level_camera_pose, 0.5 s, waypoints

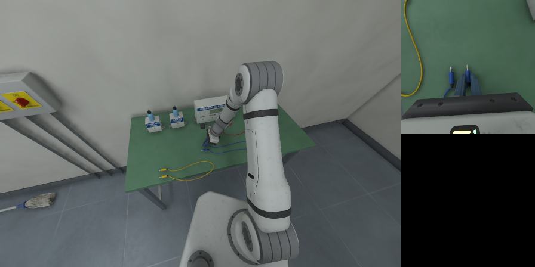R 31 720 483, -41 91 -4, -10 0 100, 10. Base. Head 16 52. Camera 735, 0 78 62, 100 0 0
R508680371459591496490500600010 B500500500 E500500

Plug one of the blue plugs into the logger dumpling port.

R510666374459591502503499600000 E499500
